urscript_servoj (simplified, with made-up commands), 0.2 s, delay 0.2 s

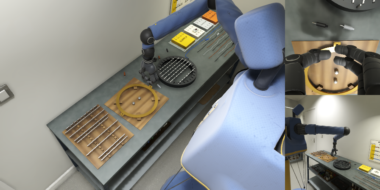R joints 93 44 -114 109 -69 -3 -24, 680 -256 75, -4 1 -100, -100 4 4, 6, tips 0 -15 159, 15 14 160, -15 14 160. Torso joints 784. Camera 45 555 1233, 40 -47 -79, -76 -65 0
servoj([1.6167, 0.7745, -1.9840, 1.9067, -1.2047, -0.0563, -0.4248])
rq_move(245)
set_thumb([0.000, -0.015, 0.159])
set_index([0.015, 0.014, 0.160])
set_middle([-0.015, 0.014, 0.160])
set_torso([0.784])

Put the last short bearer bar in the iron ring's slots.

servoj([1.6077, 0.5933, -1.9558, 1.8187, -1.2124, -0.0192, -0.3239])
set_thumb([0.000, -0.014, 0.159])
set_torso([0.780])
